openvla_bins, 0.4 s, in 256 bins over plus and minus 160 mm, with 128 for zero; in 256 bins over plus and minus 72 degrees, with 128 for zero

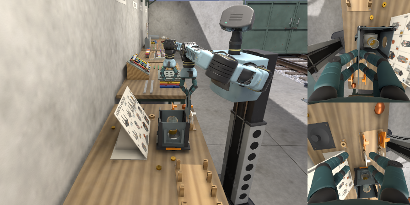R 104 -164 1367, 0 92 39, 99 6 -15, 45, tips 19 -31 131, 19 31 131, -19 31 131, -19 -31 131. L 181 -54 1067, 3 95 32, -100 2 4, 0, tips 18 6 130, 19 -6 130, -19 -7 131, -19 6 130. Base. Camera 676, 0 -92 -39

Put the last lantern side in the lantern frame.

128 128 128 128 128 128 105 128 128 128 128 128 128 128 128 128 128 128 128 128 135 128 130 128 128 0 128 128 128 128 128 128 128 128 128 128 128 128 128 128 128
